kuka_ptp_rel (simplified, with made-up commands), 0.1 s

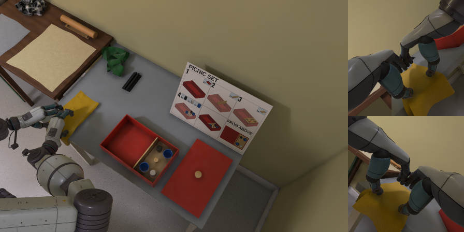R joints 68 48 -115 118 -42 -63 113, 533 -71 46, 54 20 -82, 77 28 58, 70, tips 20 14 153, 30 104 155, 6 104 154. L joints 57 41 -102 117 -37 -63 101, 525 -8 43, 52 -20 -83, -78 29 -56, 67, tips 21 -16 153, 30 -103 154, 6 -104 155. Torso joints 554. Base. Camera 328 -809 1287, 38 23 -90, 55 -84 1

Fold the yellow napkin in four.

R: PTP_REL {A1 0.16, A2 -0.07, A3 0.22, A4 -0.33, A5 0.23, A6 0.38, A7 0.03}
R: GRIP(71.9)
R: SET_thumb({thumb_x 0.1, thumb_y -1.2, thumb_z 0.5})
L: PTP_REL {A1 0.12, A2 -0.12, A3 0.18, A4 -0.28, A5 0.21, A6 0.25, A7 -0.03}
L: GRIP(71.8)
L: SET_thumb({thumb_x 0.5, thumb_y 1.1, thumb_z 1.0})
